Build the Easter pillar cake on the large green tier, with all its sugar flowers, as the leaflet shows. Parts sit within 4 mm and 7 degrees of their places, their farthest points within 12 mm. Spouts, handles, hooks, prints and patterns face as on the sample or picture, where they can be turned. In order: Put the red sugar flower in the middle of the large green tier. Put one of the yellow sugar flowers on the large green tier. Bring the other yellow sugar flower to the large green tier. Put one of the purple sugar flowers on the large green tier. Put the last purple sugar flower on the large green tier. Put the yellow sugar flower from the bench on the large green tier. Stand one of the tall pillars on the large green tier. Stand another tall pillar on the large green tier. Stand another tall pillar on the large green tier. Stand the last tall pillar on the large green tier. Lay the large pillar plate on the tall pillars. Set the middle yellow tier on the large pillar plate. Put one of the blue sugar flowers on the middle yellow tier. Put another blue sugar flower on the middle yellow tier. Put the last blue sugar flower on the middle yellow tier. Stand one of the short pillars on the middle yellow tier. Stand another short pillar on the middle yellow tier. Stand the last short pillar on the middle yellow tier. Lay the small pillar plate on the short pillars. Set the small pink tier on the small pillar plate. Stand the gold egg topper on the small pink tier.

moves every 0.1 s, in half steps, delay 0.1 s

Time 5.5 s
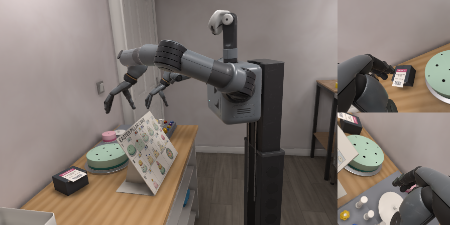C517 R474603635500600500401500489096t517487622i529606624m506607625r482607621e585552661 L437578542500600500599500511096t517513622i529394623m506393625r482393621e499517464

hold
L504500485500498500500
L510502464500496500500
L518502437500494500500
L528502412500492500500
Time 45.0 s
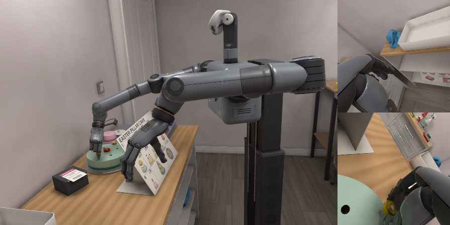C517 R395642558478597492512495401012t515525623i525562625m506545564r486543557e478563598 L476587413500600500585500552096t517513622i529394623m506393625r482393621e585532417

R500516500t501505499i499495498m500500499r500500499
Ri500496499
Rm500499500r500499500
R500496500t500496501i501505502m500499503r500499503
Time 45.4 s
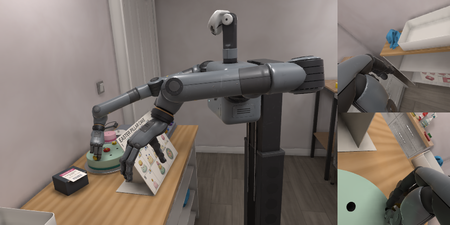C517 R395646558479597492512494401000t517534622i524553622m506545564r486543557e479567597 L476587413500600500585500552096t517513622i529394623m506393625r482393621e585532417

R498494501t499490502i501513502m500498507r500498506
Rt500487502i502518502m500499508r500498507
R500496500t499489501m500499507r500498507
R501478502t500493500m500501505
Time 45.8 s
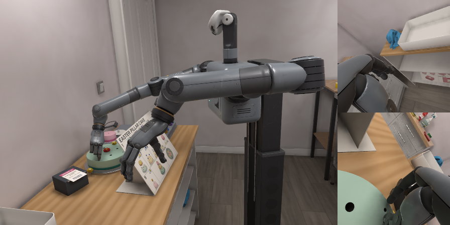C517 R394645558478597492512495401011t517526623i525565625m506543570r487541562e479566597 L476587413500600500585500552096t517513622i529394623m506393625r482393621e585532417

R506460508r500500503
R518460534m500501502
R533472564
R548484593499498498500
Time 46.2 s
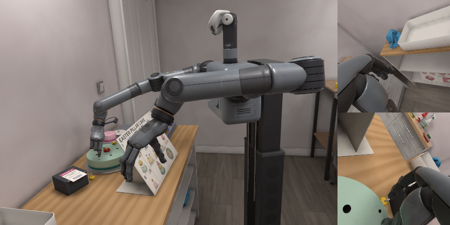C517 R396639561478597492512495401022t517520623i526573625m506544574r487540567e479561608 L476587412500600500585500552096t517513622i529394623m506393625r482393621e585532417

R556494609
R559498614499498498500
R560498614499496498500
R561498613
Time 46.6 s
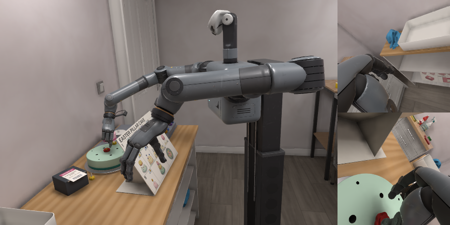C517 R407636583478597492513495401023t517519623i526573625m506544575r487540567e489555631 L476587413500600500585500552096t517513622i529394623m506393625r482393621e585532417

R563498612e556478566
R565498611501498497500
R566498610
R568498609499496498500
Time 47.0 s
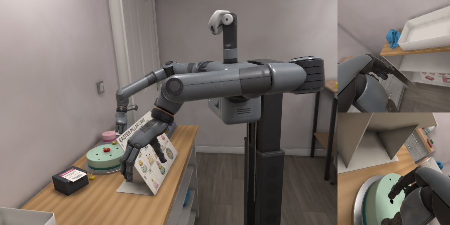C517 R421636608479597492514495401023t517519623i526573625m506544575r487540567e502551646 L476587413500600500585500552096t517513622i529394623m506393625r482393621e585533417

R568498609
R569496608501498497500e552478530
R573498605e546476525
R573498603499498498500
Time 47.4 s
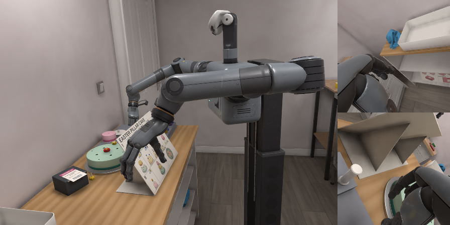C517 R436635632480598491516495401023t517519623i526573625m506544575r487540567e515547655 L476587413500600500585500552096t517513622i529394623m506393625r482393621e585533417

R576498603
R578498602499498498500
R578498602501498497500
R578498599501498497500
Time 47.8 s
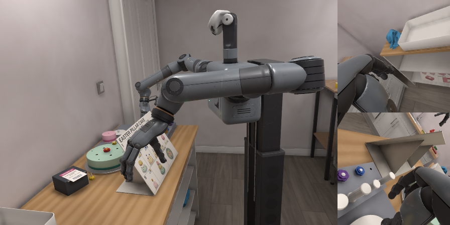C517 R453635654480598490517494402023t517519623i526573625m506544575r487540567e525543660 L476587413500600500585500552096t517513622i529394623m506393625r482393621e585532417

R582498597499498498500
R583498596499498498500
R582500594501498497500
R577508586501496497500
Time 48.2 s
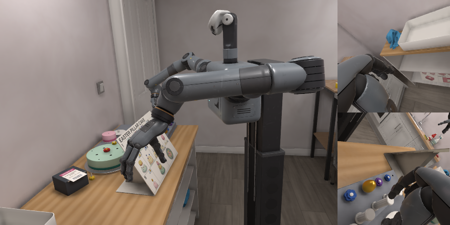C517 R471634676481598490519493402023t517519623i526573625m506544575r487540567e531542661 L476587413500600500585500552096t517513622i529394623m506393625r482393621e585532417

R566518574
R553532558
R541542547
R526548528
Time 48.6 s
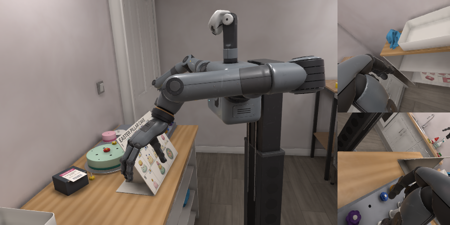C517 R486638692482598489520493402023t517519623i526573625m506544575r487540567e531548662 L476587413500600500585500552096t517513622i529394623m506393625r482393621e585532417

R513546513e493548497 Le500500500
R503528505
hold
hold
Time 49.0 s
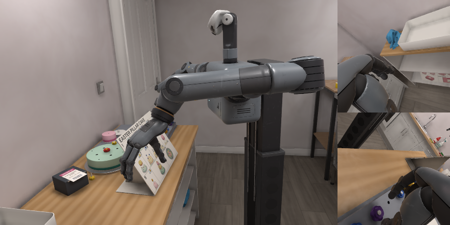C517 R490647696483598489520493402023t517519623i526573625m506544575r487540567e528557661 L476587413500600500585500552096t517513622i529394623m506393625r482393621e585533417

hold
R501520502
R501540504t500503500i500496500
R499542503t500508500i499491500e490550492
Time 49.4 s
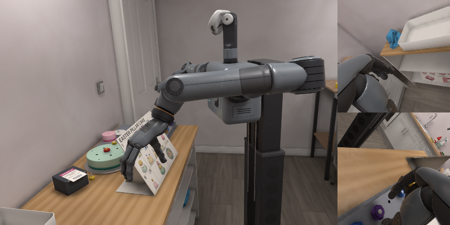C517 R490648696483598490520493402023t517519623i526573625m506544575r487540567e528559661 L476587413500600500585500552096t517513622i529394623m506393625r482393621e585532417

R499530503t500512500i499488500
R503516501t500511500i499494500
Rt501499500i500498499
Rt502504498i500492497m500500499r500500499
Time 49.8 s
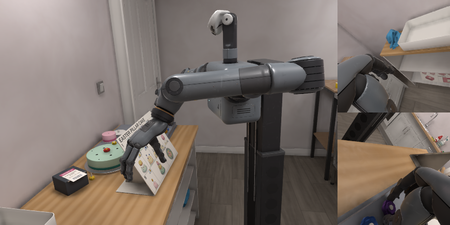C517 R490655697483598490520493402012t516527624i525566626m506544575r487540567e526566660 L476587413500600500585500552096t517513622i529394623m506393625r482393621e585533417

Rt503510497i499486495m500500497r500500497
Rt503515496i499484495
Rm500500497r500500497
R500498500i499485495m500500497r500500497
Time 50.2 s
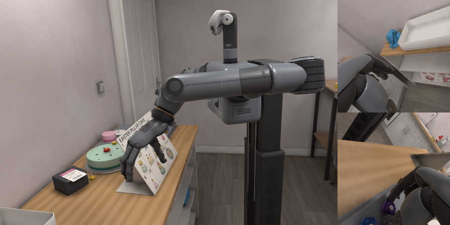C517 R490655697483598490520494402011t516526623i525564625m506544573r487540564e526566660 L476587413500600500585500552096t517513622i529394623m506393625r482393621e585533417

R500482500m500500497r500500497
R499458498m500500497r500500497e528460517
R498432497e539440519
R494412492m500500497r500500497e540430517
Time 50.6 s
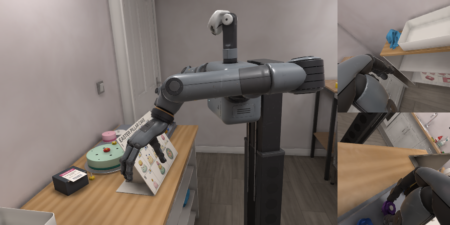C517 R490651697483598490520493402011t516526623i525563625m506544569r487540561e529562661 L476587413500600500585500552096t517513622i529394623m506393625r482393621e585533417

R481402472
R462404451
R442432428m500500497r500501499
R429464408497504499500
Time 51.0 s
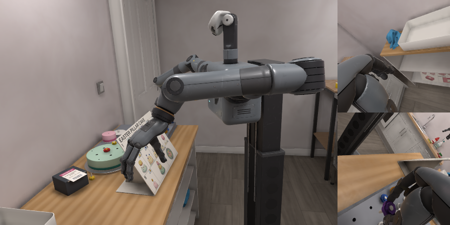C517 R486631691482598490520494402011t516526623i525563625m506544566r487540558e537544663 L476587413500600500585500552096t517513622i529394623m506393625r482393621e585533417

R423490400
R423504400500502500500m500501499r500501499
R427510397500502500500
R429510394
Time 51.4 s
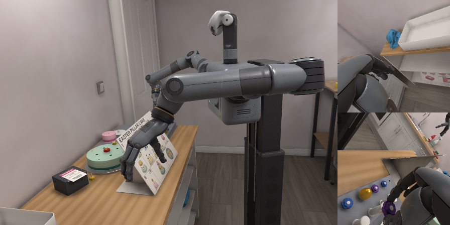C517 R469627670483598490519494402011t516526623i525563625m506544564r487541557e537540662 L476587413500600500585500552096t517513622i529394623m506393625r482393621e585533417

R432510391499504503500
R434510390
R438510390
R440510389500502500500
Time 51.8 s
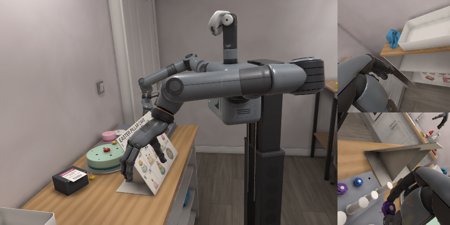C517 R452629643482598491516493402012t516526623i525563625m506545564r487542557e530547662 L476587413500600500585500552096t517513622i529394623m506393625r482393621e585533417

R443510389500504500500e459532489
R446510387e454530485
R449510385
R451510384499502503500
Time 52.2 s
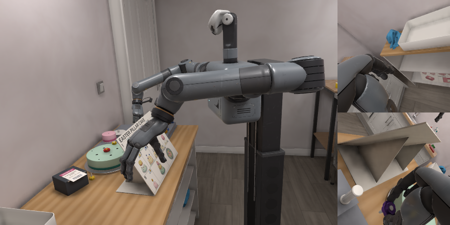C517 R441631622483598491515493401012t516526623i525563625m506545564r487542557e523553659 L476587413500600500585500552096t517513622i529394623m506393625r482393621e585532417

R453508382499504503500
R455510383
R462510389500502500500e444526460
R464508399t504515496r500501500e449516460
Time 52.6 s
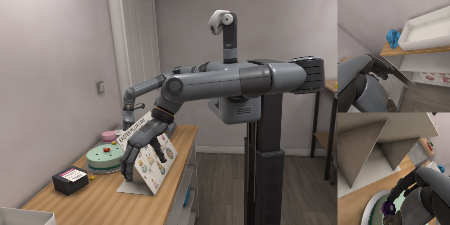C517 R431634596482598491513493401012t516526623i525563625m506545564r487542557e511562653 L476587413500600500585500552096t517513622i529394623m506393625r482393621e585533417

R473508424501502502500e461514466
R482510447e476516475
R489514466
R493518476
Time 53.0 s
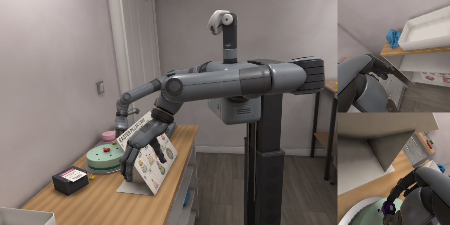C517 R424636578482598492512494401011t516527623i525564625m506545564r486543557e502565645 L476587413500600500585500552096t517513622i529394623m506393625r482393621e585533417

R497514488
hold
hold
hold
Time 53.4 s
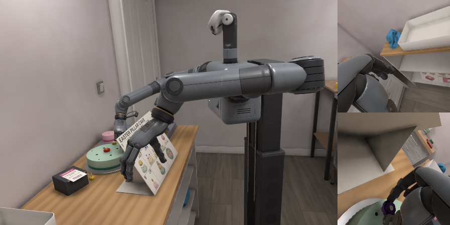C517 R423638575482598492512494401011t516527623i525564625m506545564r486543557e500567643 L476587413500600500585500552096t517513622i529394623m506393625r482393621e585533417

hold
hold
R498506501
R497512502
R499514503
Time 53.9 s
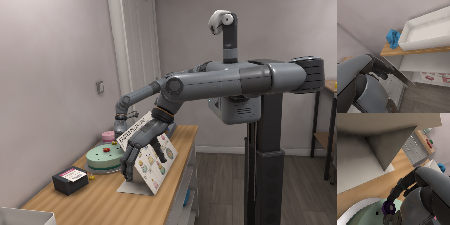C517 R423639575482598491512494401011t516527623i525564625m506545564r486543557e500568643 L476587413500600500585500552096t517513622i529394623m506393625r482393621e585533417

R499510503
R500506500
hold
hold
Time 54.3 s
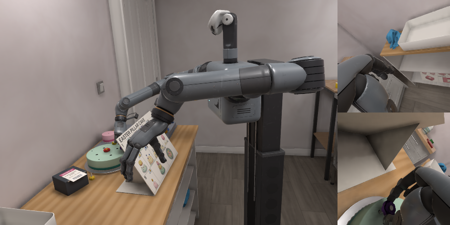C517 R423641575482598491512494401011t516527623i525564625m506545564r486543557e500569642 L476587413500600500585500552096t517513622i529394623m506393625r482393621e585533417

hold
R501506502499490498500
R501512502499480498500
R500516500500474500500
R499518498500474500500
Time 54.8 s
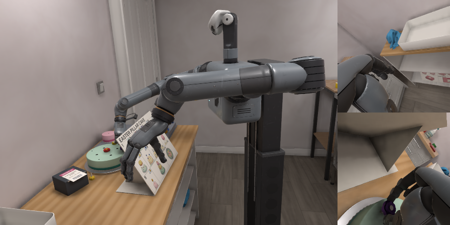C517 R423642576483598490519493402011t516527623i525564625m506545564r486543557e499570640 L476587413500600500585500552096t517513622i529394623m506393625r482393621e585533417

R500520500500484500500
R500520500500494500500
hold
Rt503511498i499489497
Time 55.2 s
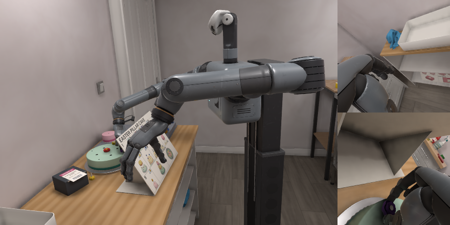C517 R423646575484598487531493405011t516527623i525564625m506545564r486543557e497573637 L476587413500600500585500552096t517513622i529394623m506393625r482393621e585533417

R500504500t501504499i499496499
R500500500t500499500i500501500
Rt500498500i500501500
R500496500t501498500i500502500
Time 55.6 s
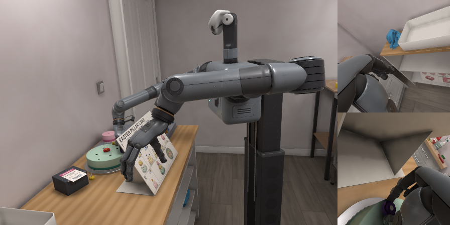C517 R423646575484598488531493405013t516526623i525565625m506545564r486543557e497573636 L476587413500600500585500552096t517513622i529394623m506393625r482393621e585533417

R500478500t501498500i500502500
R500454500t501494500i501507500m500500502r500499501e501474512
R501422502m500499505r500499505e503458519
R501402509t500497501m500498507e506452523
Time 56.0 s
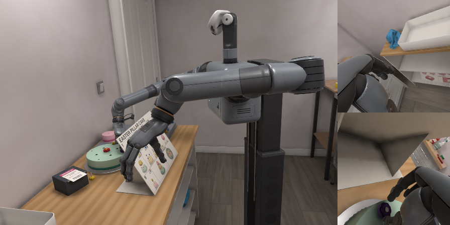C517 R423641575484598487531493405017t516523623i525568625m506545564r486543557e497571638 L476587413500600500585500552096t517513622i529394623m506393625r482393621e585533417

R502398518m500499508r500499505
R505412526500502500500m500500506r500499505
R504442524500516500500m500501504r500499505
R503470519501534497500
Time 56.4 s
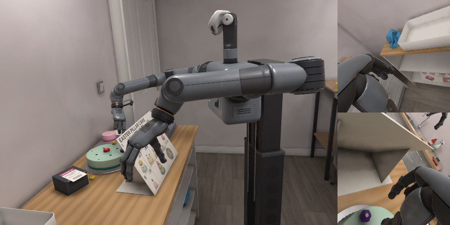C517 R424620579483598488531493405022t516519624i526573625m506543573r487541563e499561643 L476587413500600500585500552096t517513622i529394623m506393625r482393621e585533417

R504484517499544498500m500500501
R505490518500548500500
R504492521501550502500e541464533
R504494524500552500500e541464528
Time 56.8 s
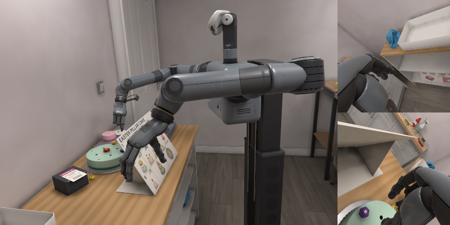C517 R424615583481598493501493400022t516520624i526573625m506544575r487541566e507555651 L476587413500600500585500552096t517513622i529394623m506393625r482393621e585533417

R504498528500552500500e540466524
R506504530500552500500
R507504532500552500500
R509504532500552500500
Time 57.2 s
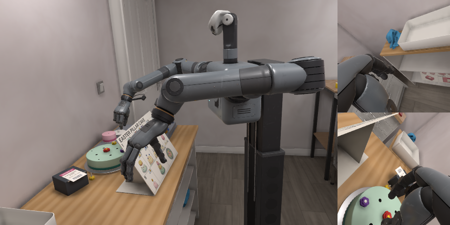C517 R425615589480598502462494408022t516520624i526573625m506544575r487541567e516548656 L476587413500600500585500552096t517513622i529394623m506393625r482393621e585533417

R513506534500552500500
R513506534498552501500
R514504536498552501500
R517506537500550500500
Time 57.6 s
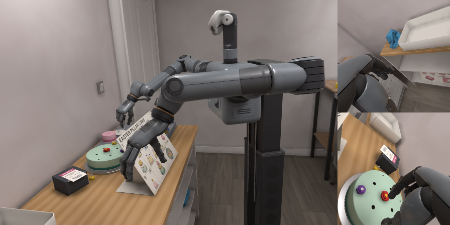C517 R428616597482598509430494429022t516520624i526573625m506544575r487541567e524545659 L476587413500600500585500552096t517513622i529394623m506393625r482393621e585533417

R519506535501550502500
R523506538501548502500
R534508547500542500500
R547510560500534500500
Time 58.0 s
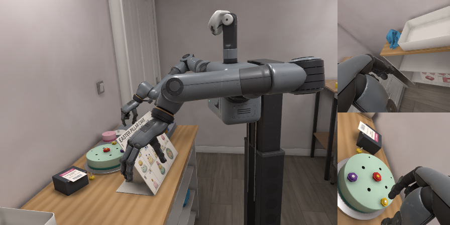C517 R433617605486598515409493459022t516520624i526573625m506544575r487541567e529544661 L476587413500600500585500552096t517513622i529394623m506393625r482393621e585533417

R568514573500526500500
R583518581500520500500
R592518583500516500500
R594518579500516500500
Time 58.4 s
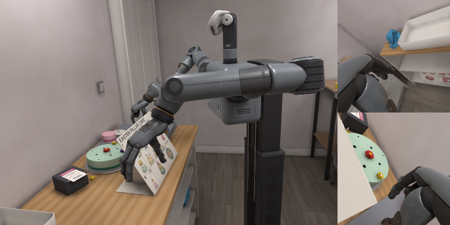C517 R447620621489598518402493479022t516520624i526573625m506544575r487541567e542531661 L476587413500600500585500552096t517513622i529394623m506393625r482393621e585533417

R592524576499518498500
R588532574499518498500
R577542564500516500500
R561554551500510500500
